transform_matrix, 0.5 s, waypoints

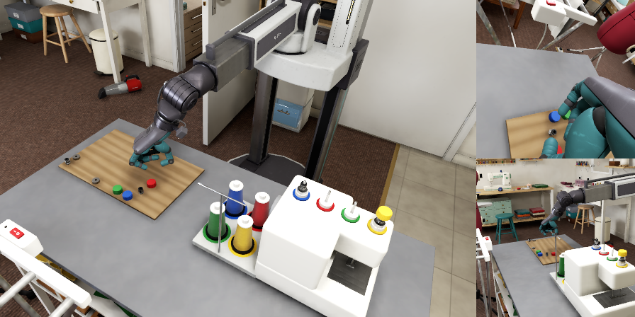R 743 -22 159, -8 12 -99, 74 -66 -14, 17, tips 17 22 104, 17 73 105, 7 36 87, -8 31 78, -18 32 70. Base. Camera 1201 523 798, -65 -39 -65, -56 82 6
matrix: 0.671 0.737 -0.079 0.743 0.740 -0.662 0.117 -0.022 0.034 -0.137 -0.990 0.159; gripper: 0.017; thumb: 0.017 0.022 0.104; index: 0.017 0.073 0.105; middle: 0.007 0.036 0.087; ring: -0.008 0.031 0.078; little: -0.018 0.032 0.070
base: 0.000 0.000 0.000

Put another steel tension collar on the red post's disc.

matrix: 0.973 0.230 -0.028 0.781 0.231 -0.961 0.154 -0.202 0.008 -0.156 -0.988 0.078; ring: -0.008 0.031 0.077; little: -0.018 0.033 0.070
